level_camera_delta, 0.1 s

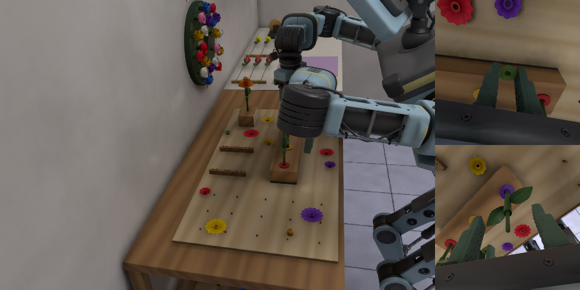R 183 572 1153, 0 100 0, 71 -1 70, 62. L 213 659 1005, -11 99 4, -36 0 -93, 20. Base. Camera 1545, -5 53 85, 99 10 0

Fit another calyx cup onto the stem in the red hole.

R499470501500501500514 L489443496500489500496
